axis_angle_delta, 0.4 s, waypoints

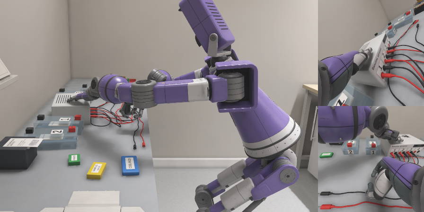R 478 21 70, -3 48 -88, 99 -13 -10, 10, tips 17 29 107, 17 65 108, 6 43 74, -10 41 66. L 719 -62 60, 20 -15 -97, -77 59 -25, 30, tips 56 -104 75, 27 -143 97, 4 -154 101, -17 -145 98. Base. Camera 238 1361 518, 8 -96 -27, -99 -10 4

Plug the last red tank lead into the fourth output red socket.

right position: -5.4 6.2 -1.4; rotation: -0.17 -0.30 0.94 15.8; gripper: 1.0; thumb: 0.0 0.0 0.0; index: 0.0 0.0 0.0; middle: 0.0 0.0 -0.1; ring: 0.0 0.0 0.0
left position: -0.5 0.4 -2.4; rotation: 0.58 0.81 0.02 6.6; gripper: 1.5; thumb: 0.0 0.0 0.0; index: 0.1 0.3 0.3; middle: 0.0 2.9 2.3; ring: 0.1 0.4 0.4
